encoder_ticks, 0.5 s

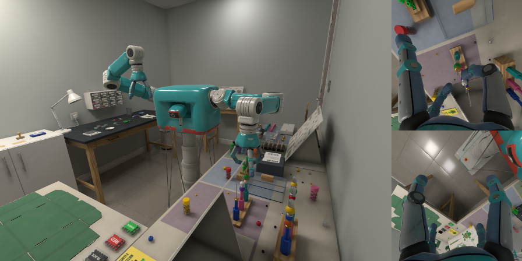R joints 107 36 -50 96 115 -114 2, 349 -60 398, 0 0 -100, 0 100 0, 126, tips 0 -73 123, 72 0 123, 0 72 123, -72 0 123. L joints 43 86 -33 86 -90 95 127, 437 553 167, 1 0 -100, -44 90 -1, 24, tips 0 19 111, 93 0 112, 0 -19 111, -96 0 109. Torso joints 424. Base. Camera 1051 728 496, -81 -51 -29, -53 85 -5
3269,2459,1481,3141,3354,752,2076,126,0,-73,123,72,0,123,0,72,123,-72,0,123,2536,3024,1670,3026,1026,3127,3488,24,0,19,111,93,0,112,0,-19,111,-96,0,109,424,0,0,2048

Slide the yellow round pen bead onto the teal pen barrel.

3269,2459,1481,3141,3354,752,2076,126,0,-73,123,72,0,123,0,72,123,-72,0,123,2546,3028,1673,3023,1030,3139,3486,57,0,39,123,85,0,117,0,-42,124,-86,0,117,424,0,0,2048
